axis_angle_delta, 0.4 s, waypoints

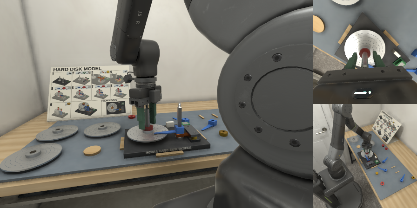R 452 42 74, 0 0 -100, 57 -82 0, 48. Base. Camera -23 175 261, 92 -32 -24, -34 -94 -3

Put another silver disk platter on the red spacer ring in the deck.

position: 2.5 2.4 6.4; rotation: 0.24 -0.97 -0.03 0.1
base: 0.0 0.0 0.0
